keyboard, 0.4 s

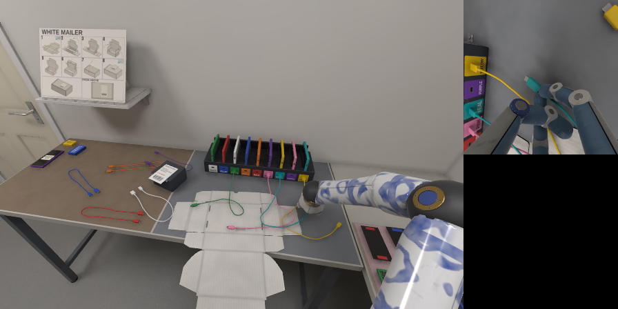R 325 681 564, 28 83 49, -41 56 -72, 13, tips 0 28 101, 6 3 144, -7 4 144. Base. Camera 720, 0 60 80, 100 0 0

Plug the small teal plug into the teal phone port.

> r6 x13
